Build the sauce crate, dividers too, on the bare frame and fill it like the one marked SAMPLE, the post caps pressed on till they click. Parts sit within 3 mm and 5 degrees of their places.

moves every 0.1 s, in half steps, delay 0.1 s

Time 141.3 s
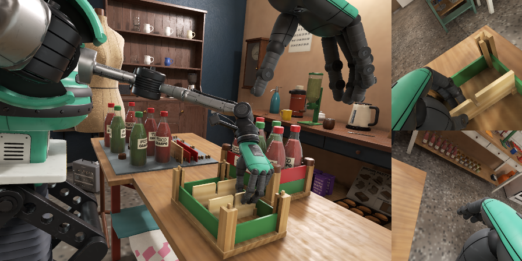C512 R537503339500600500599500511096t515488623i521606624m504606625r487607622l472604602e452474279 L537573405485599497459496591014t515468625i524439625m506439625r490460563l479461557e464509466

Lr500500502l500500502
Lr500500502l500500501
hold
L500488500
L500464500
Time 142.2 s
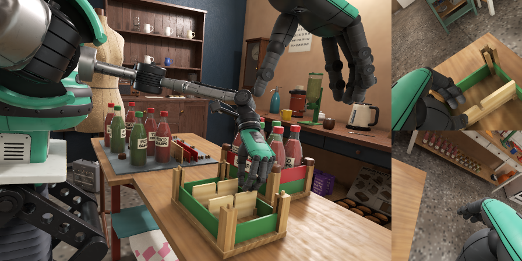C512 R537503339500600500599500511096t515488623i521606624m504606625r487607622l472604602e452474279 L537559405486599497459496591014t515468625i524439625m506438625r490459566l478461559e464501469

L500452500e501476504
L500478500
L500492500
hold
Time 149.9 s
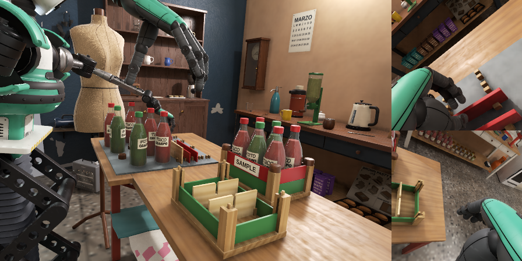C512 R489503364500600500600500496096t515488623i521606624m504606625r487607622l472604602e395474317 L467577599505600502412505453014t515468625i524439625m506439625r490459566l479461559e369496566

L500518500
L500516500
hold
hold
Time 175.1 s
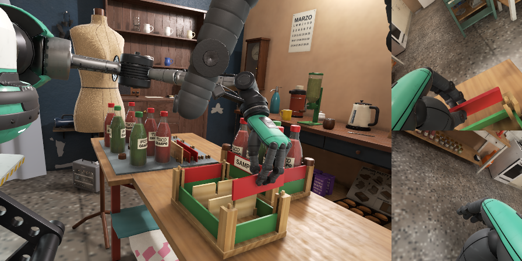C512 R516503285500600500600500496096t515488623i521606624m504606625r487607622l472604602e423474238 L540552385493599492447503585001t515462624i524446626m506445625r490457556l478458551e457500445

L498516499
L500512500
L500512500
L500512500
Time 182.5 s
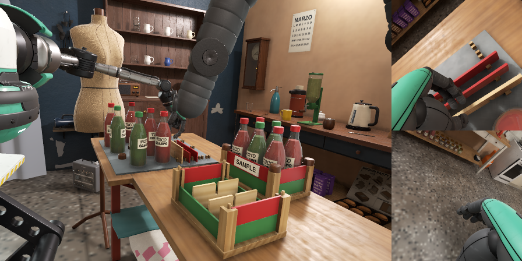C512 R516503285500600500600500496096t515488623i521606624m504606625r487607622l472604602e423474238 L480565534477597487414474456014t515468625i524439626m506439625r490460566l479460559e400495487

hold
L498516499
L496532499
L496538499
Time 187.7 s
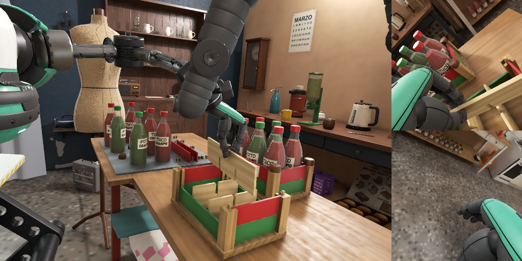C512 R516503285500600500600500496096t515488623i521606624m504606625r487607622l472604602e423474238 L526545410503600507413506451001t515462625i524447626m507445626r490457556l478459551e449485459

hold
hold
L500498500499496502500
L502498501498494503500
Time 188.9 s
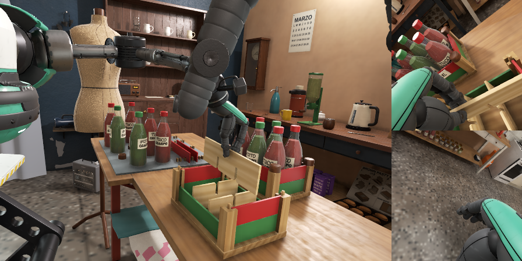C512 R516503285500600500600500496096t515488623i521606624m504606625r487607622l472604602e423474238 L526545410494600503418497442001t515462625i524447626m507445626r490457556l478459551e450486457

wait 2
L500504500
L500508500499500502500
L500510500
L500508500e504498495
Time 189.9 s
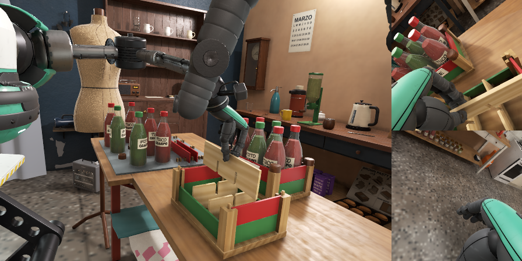C512 R516503285500600500600500496096t515488623i521606624m504606625r487607622l472604602e423474238 L526548410494600502418496442001t515462625i524447626m507445626r490457556l478459551e451487456

L500510500498500499500
L500510500
L499510502497500498500
L499510502497500498500
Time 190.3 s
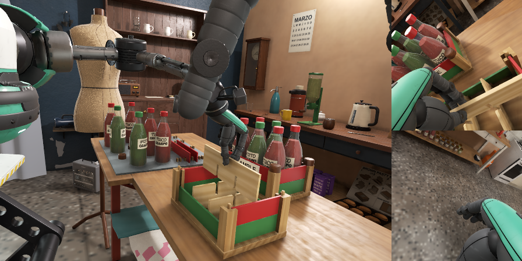C512 R516503285500600500600500496096t515488623i521606624m504606625r487607622l472604602e423474238 L526550410494600501418496442001t515462625i524447626m507445626r490457556l478459551e451488457

L498512503497500498500
L498512503497500498500
L498512503497500498500
L499512502
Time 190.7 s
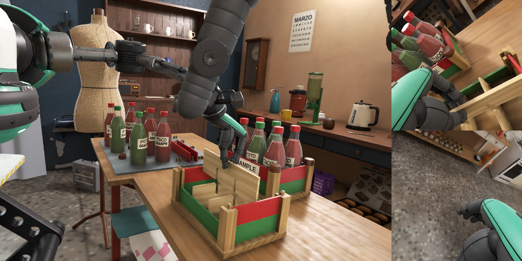C512 R516503285500600500600500496096t515488623i521606624m504606625r487607622l472604602e423474238 L526553410496600499418496442001t515462625i524447626m507445626r490457556l478459551e450490458

L499512502
L500512500
L500508500
hold
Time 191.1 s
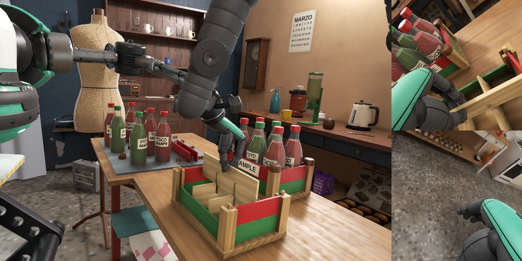C512 R516503285500600500600500496096t515488623i521606624m504606625r487607622l472604602e423474238 L526556411496600498418496442001t515462625i524447626m507445626r490457556l478459551e450491458

hold
L498512499
L498526499
L500532500e502510497
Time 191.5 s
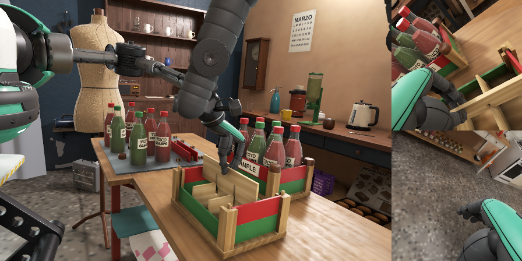C512 R516503285500600500600500496096t515488623i521606624m504606625r487607622l472604602e423474238 L526559410496600498418496443001t515462625i524447626m507445626r490457556l478459551e450492458

L500528500e502506497
L500524500
L499526502
L500532500
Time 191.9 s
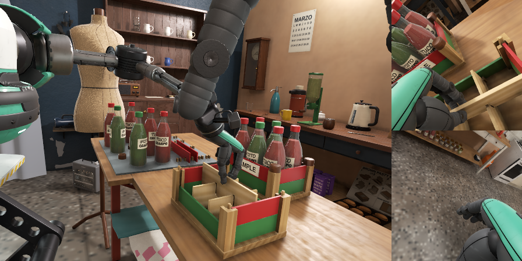C512 R516503285500600500600500496096t515488623i521606624m504606625r487607622l472604602e423474238 L526565411496600499418496442001t515462625i524447626m507445626r490457556l478459551e451494457

L500538500
L498534499
L500524500t503491497i498507497m499504498
L500512500t501497499i499502499m500501499
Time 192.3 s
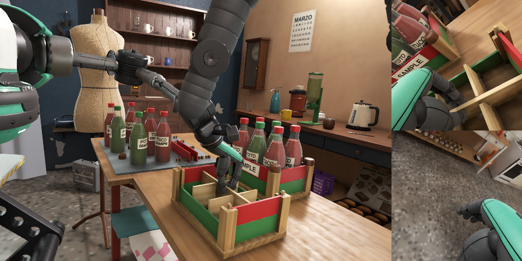C512 R516503285500600500600500496096t515488623i521606624m504606625r487607622l472604602e423474238 L526571411496600498418496443002t515463625i524447626m506445626r490457556l478459551e451498456

Lt500501500i500499500m500499500
Lt500501500m500498500
Lt500502500i500498500m500498500
Lt500502500i500498500m500498500
Lt500505500i500493500m500495500r500501501l500501501
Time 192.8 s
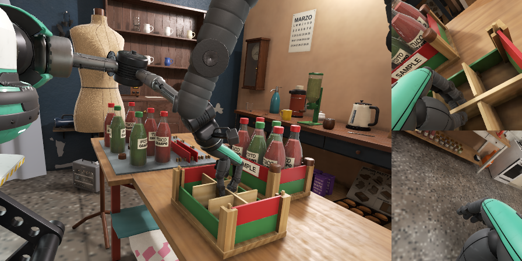C512 R516503285500600500600500496096t515488623i521606624m504606625r487607622l472604602e423474238 L526572411496600499418496442007t515465625i524444626m506442625r490457556l478459551e451498456

Lt500503500m500496500r500500503l501502503
Lr500501504l501502505
Lr500503504
Lr500503504
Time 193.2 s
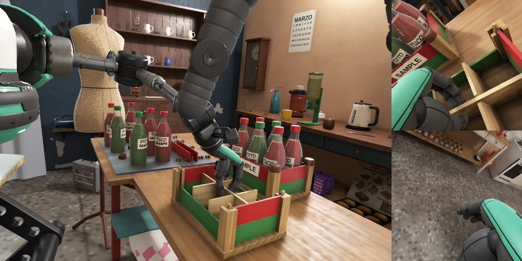C512 R516503285500600500600500496096t515488623i521606624m504606625r487607622l472604602e423474238 L526572411496600499418496442015t515468625i524438626m506438625r490459560l479461555e451498456

Lr500502504l500499503
Lr500500502
Lr500500502l500500503
Lr500500502
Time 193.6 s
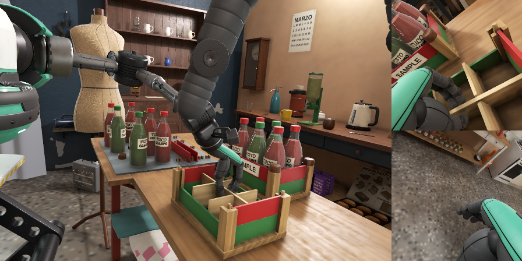C512 R516503285500600500600500496096t515488623i521606624m504606625r487607622l472604602e423474238 L526572411496600499418496442015t515468625i524438626m506438625r490461565l478461559e451498456

L500496500
L499478502r500499501
L499456502e493474509
L498438509e489466514
L495432519t500499500i500501500m500501500e483464522
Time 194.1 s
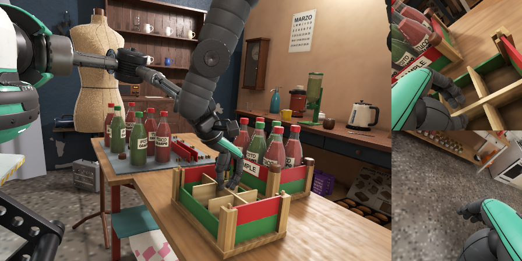C512 R516503285500600500600500496096t515488623i521606624m504606625r487607622l472604602e423474238 L526564411497600498418496443015t515468625i524438626m506438625r490460566l478461559e450494458

L488440544499502502500e472470536
L484452569e456476549
L480472591499502502500e441486558
L475486603499502502500e434492558
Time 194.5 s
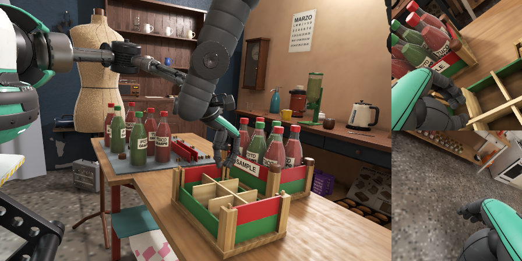C512 R516503285500600500600500496096t515488623i521606624m504606625r487607622l472604602e423474238 L523554424496600498418496444013t515467625i524439626m506439625r490460566l478461559e442489467

L474498607499504502500e431498555
L474500607499504502500e432500548
L474502607
L474500607499502502500
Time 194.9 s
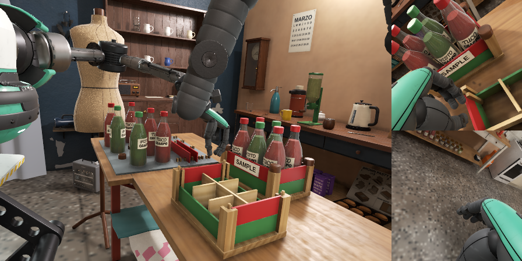C512 R516503285500600500600500496096t515488623i521606624m504606625r487607622l472604602e423474238 L518554446495600497416494445013t515467625i524439626m506439625r490460566l478461559e427489478

L474504607499504502500
L474504607499504502500
L474504607499502502500e443500521
L476506608499502502500e452500516
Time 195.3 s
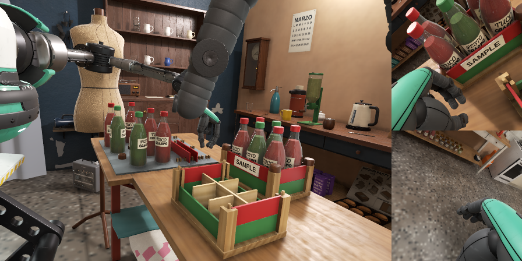C512 R516503285500600500600500496096t515488623i521606624m504606625r487607622l472604602e423474238 L513555468494600496415492448013t515467625i524439626m506439625r490460566l478461559e415490484

L477508607499502502500e457502512
L476510605499504502500
L474510607
L474512607500502500500
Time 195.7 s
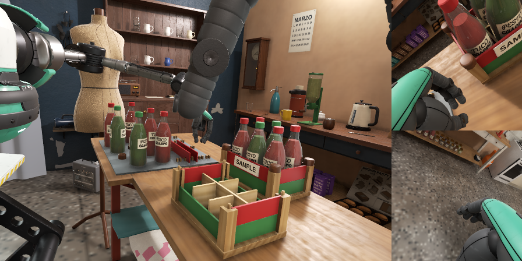C512 R516503285500600500600500496096t515488623i521606624m504606625r487607622l472604602e423474238 L508557490492600495414491450013t515467625i524439626m506439625r490460566l478461559e407491486

L476514605499502502500
L476514605499504502500
L476516605
L474516607500502500500e506504499
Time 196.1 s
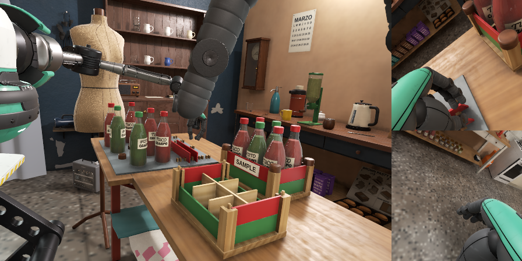C512 R516503285500600500600500496096t515488623i521606624m504606625r487607622l472604602e423474238 L502560515491599494413489452013t515467625i524439626m506439625r490460566l478461559e404494486

L474516607502502501500
L476516605502504501500
L476522598
L479528588500502500500
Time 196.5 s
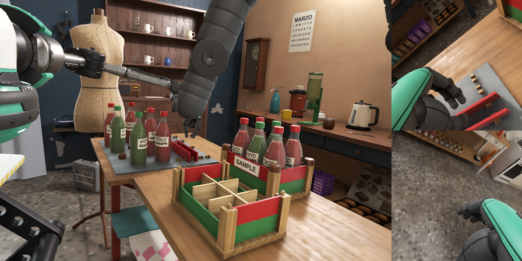C512 R516503285500600500600500496096t515488623i521606624m504606625r487607622l472604602e423474238 L497564536490599494412488454013t515467625i524439626m506439625r490460566l478461559e409496485

L486536560500502500500
L492540529
L498526509
hold
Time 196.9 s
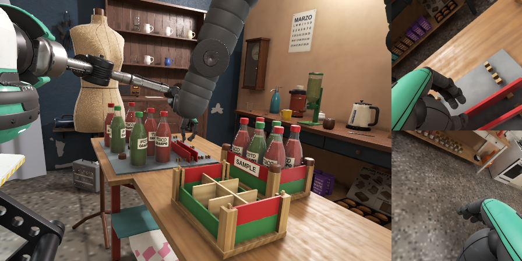C512 R516503285500600500600500496096t515488623i521606624m504606625r487607622l472604602e423474238 L496571542490599494412488454013t515467625i524439626m506439625r490460566l478461559e416502483

hold
L500500500
hold
L500502500
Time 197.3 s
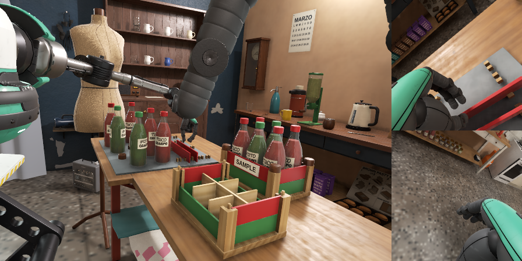C512 R516503285500600500600500496096t515488623i521606624m504606625r487607622l472604602e423474238 L496571542490599494412488454013t515467625i524439626m506439625r490460566l478461559e416502483

L500512500
L500526500
L500532500
L500530500
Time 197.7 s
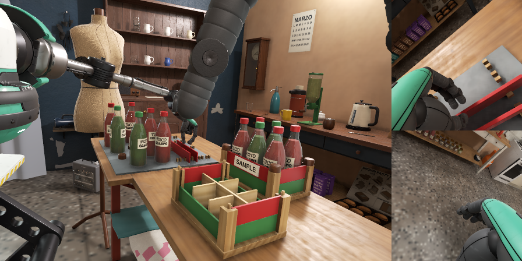C512 R516503285500600500600500496096t515488623i521606624m504606625r487607622l472604602e423474238 L496575542490599494412488454013t515467625i524439626m506439625r490460566l478461559e418504482

L500524500
L500520500
L502516501
L503516500
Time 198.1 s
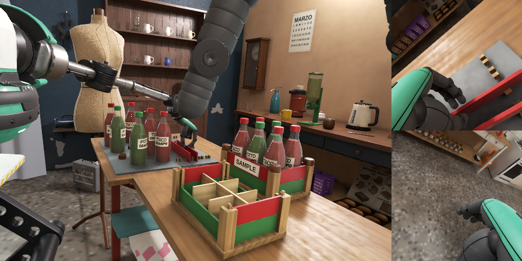C512 R516503285500600500600500496096t515488623i521606624m504606625r487607622l472604602e423474238 L496580542490599494412488454013t515467625i524439626m506439625r490460566l478461559e420507480

hold
L500504500
hold
Lt500494500i500507500m500505500
hold
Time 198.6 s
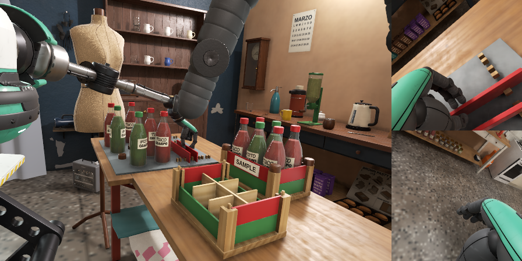C512 R516503285500600500600500496096t515488623i521606624m504606625r487607622l472604602e423474238 L496581542490599494412488454013t515467625i524439626m506439625r490460566l478461559e421508480

Lt500493499i500507499m500506499
Li499506499m500506499
Lt500499499i499502499m500503500
Lt500494498i499504499m500501499
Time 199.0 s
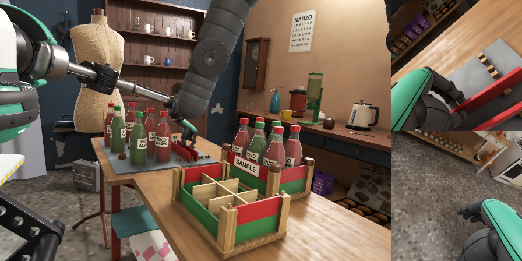C512 R516503285500600500600500496096t515488623i521606624m504606625r487607622l472604602e423474238 L497581542490599494412488454003t515464625i524446626m507446626r490460566l478461559e421508480

Lt501488496i499505498m499502498r500500498l501500498
Lt501485495i499506497m499504497r500500497
Ll501500497
L500486500t501487496i498507497r500500497
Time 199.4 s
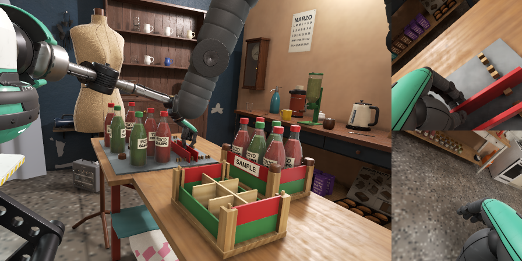C512 R516503285500600500600500496096t515488623i521606624m504606625r487607622l472604602e423474238 L497581542490599494412488454002t515462624i524446626m506445625r490460564l479461558e421508480

L498464499r500500497l501500498
L502442491l500500498e471460518
L509428476t501488496r500500497l500500498e464450520
L518430451501500498500
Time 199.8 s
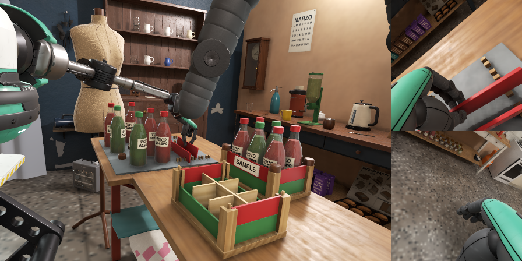C512 R516503285500600500600500496096t515488623i521606624m504606625r487607622l472604602e423474238 L497573541490599494412489454001t515461624i524445626m506445625r490460561l479461555e416501483

L527442424r500499497l500499498
L536450406502498497500
L541456400502498497500
L539456398502500497500r500499499l500499498
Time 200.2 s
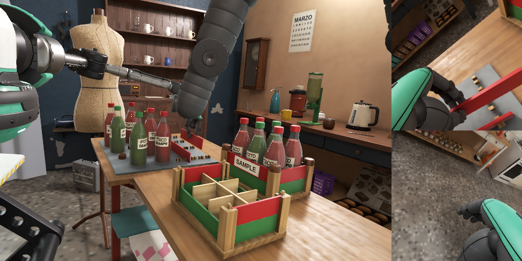C512 R516503285500600500600500496096t515488623i521606624m504606625r487607622l472604602e423474238 L503561525492600496412491453001t515461624i524445625m506445625r490459558l478460553e408494486

L539458398501500498500e498476499
L539458398501500498500
L540460397502500497500t502488496m500506498r499499499
L540464397502500497500
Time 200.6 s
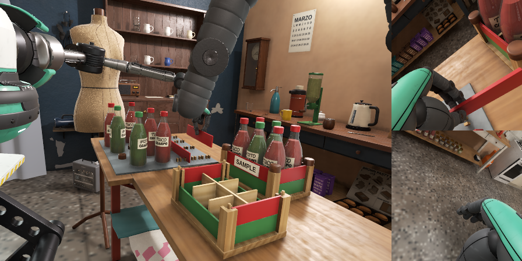C512 R516503285500600500600500496096t515488623i521606624m504606625r487607622l472604602e423474238 L511553504494600498412494453001t515461624i524445625m506445625r490459557l478459551e409490485

L540468397502498497500
L540470394e541480487
L540474394502500497500
L541478393
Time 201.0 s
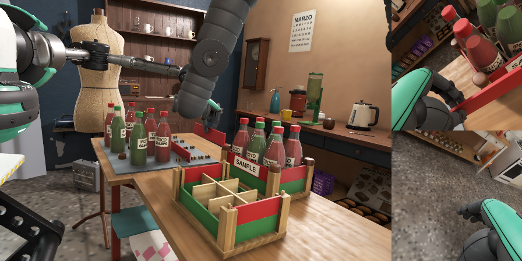C512 R516503285500600500600500496096t515488623i521606624m504606625r487607622l472604602e423474238 L519546483496600500412497452001t515462624i524445625m506445625r490458556l478459551e416487483

L541484393502500497500
L541486393502500497500e562486470
L541490393504500498500e564484464
L541494393504500498500e569492458
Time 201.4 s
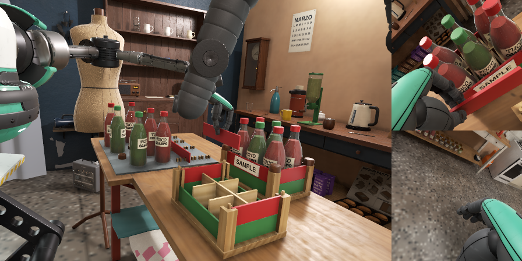C512 R516503285500600500600500496096t515488623i521606624m504606625r487607622l472604602e423474238 L527543461498600503412500452001t515462624i524445625m506445625r490458556l478459551e429484477

L541498393502498497500e568492452
L541500393504498495500
L541498393
L539504396502500497500
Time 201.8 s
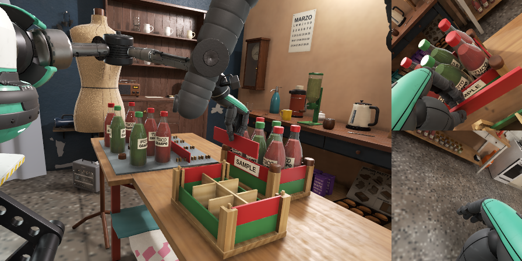C512 R516503285500600500600500496096t515488623i521606624m504606625r487607622l472604602e423474238 L537543436501600505413503451001t515462624i524445625m506445625r490458556l478459551e443484466

L538512403504500495500e559506435
L529526424e546510445
L516538457e527516465
L506534487
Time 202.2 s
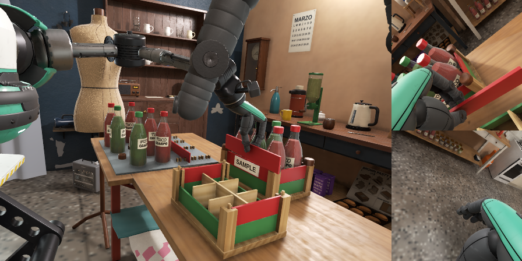C512 R516503285500600500600500496096t515488623i521606624m504606625r487607622l472604602e423474238 L543547420502600507413506451001t515462624i524445625m506445625r490458556l478459551e452486454

L498518499
hold
L500498500
hold
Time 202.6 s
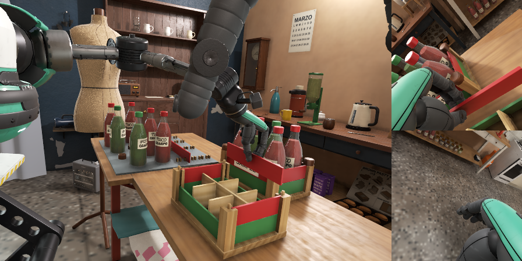C512 R516503285500600500600500496096t515488623i521606624m504606625r487607622l472604602e423474238 L543550420503600507413506451001t515462624i524445625m506445625r490458556l478459551e452487454

L500500500502498501500i498507498m499506496r500499499
L500504500502496504500
L500506500499496507500
L501508498499496507500
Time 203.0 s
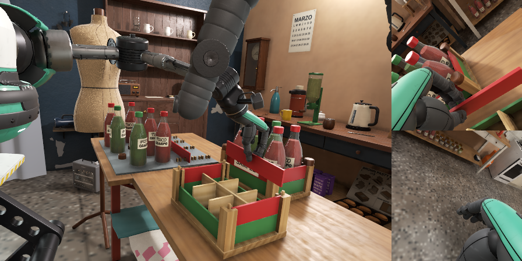C512 R516503285500600500600500496096t515488623i521606624m504606625r487607622l472604602e423474238 L543550420501600508414505449001t515462624i524445626m506445625r490457556l478459551e453487453

L501510498501498506500
L500512500
L499514502
L500514500
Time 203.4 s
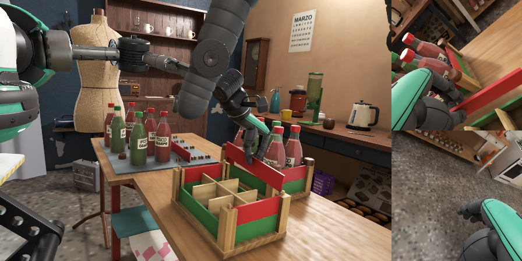C512 R516503285500600500600500496096t515488623i521606624m504606625r487607622l472604602e423474238 L543553420497600508414502448001t515462624i524445626m506445625r490457556l478459551e454489451

L500512500
L498510499
L498510499
L500510500
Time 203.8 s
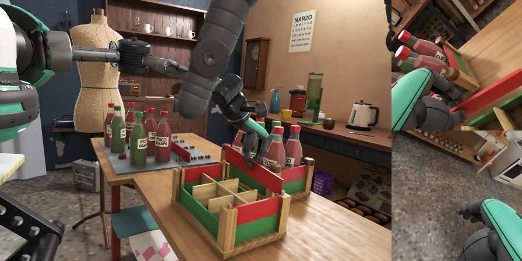C512 R516503285500600500600500496096t515488623i521606624m504606625r487607622l472604602e423474238 L543556420497600508414502448001t515462624i524445626m506445625r490457556l478459551e454490451

L500508500
L500508500
L500506500498500499500
L500506500
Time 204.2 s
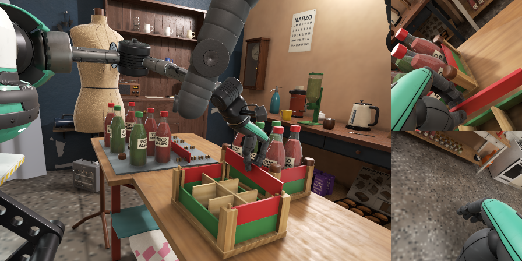C512 R516503285500600500600500496096t515488623i521606624m504606625r487607622l472604602e423474238 L543558420497600507414502448001t515462624i524445626m506445625r490457556l478459551e455491451

L499506502497500498500
L499510502497500498500
L498512503494500498500
L498512503494500498500
